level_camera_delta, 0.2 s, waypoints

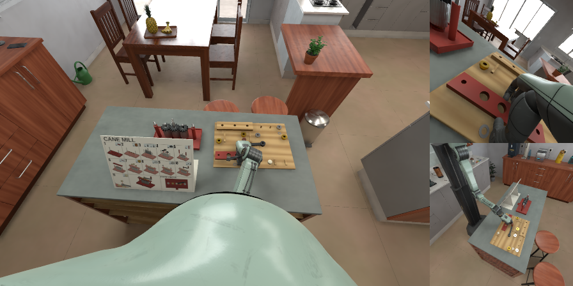R 135 897 512, -5 100 2, 2 -1 100, 26, tips 22 24 129, 22 87 130, 8 52 78, -14 50 70. Base. Head 11 56. Camera 905, 0 83 56, 100 0 0

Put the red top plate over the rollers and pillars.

R480445508501500500485t503524491i504478491m500501499r500501498 B500500500 E498499
